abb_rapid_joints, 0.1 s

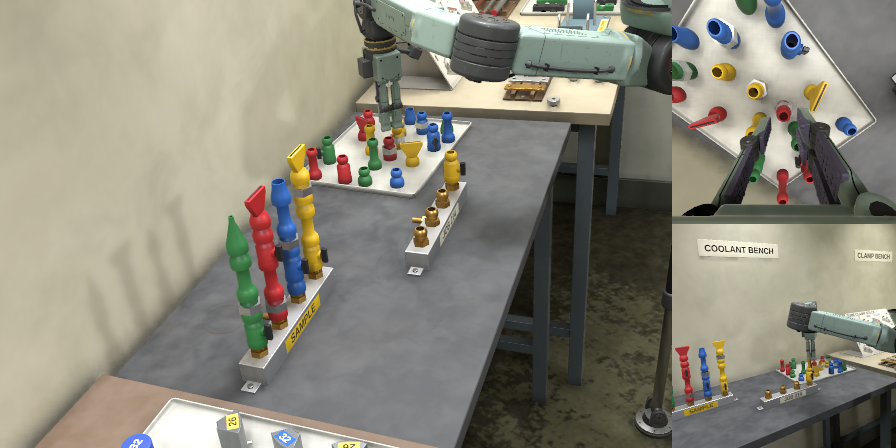R joints -37 106 88 99 74 90 91, 721 -120 78, 0 1 -100, -45 89 1, 32. Torso joints 618. Base. Camera 540 1376 717, 18 -84 -50, -98 -14 -12
MoveAbsJ [-37.2,106.0,87.8,98.9,73.9,90.2,91.2], vmax, fine, tool0;
g_MoveTo 32.4;
Set_torso [618.0];
Set_base [0.0,0.0,0.0];

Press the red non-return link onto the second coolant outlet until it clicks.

MoveAbsJ [-37.3,105.7,87.8,99.2,74.4,89.6,91.3], vmax, fine, tool0;
Set_base [-0.1,0.0,0.0];
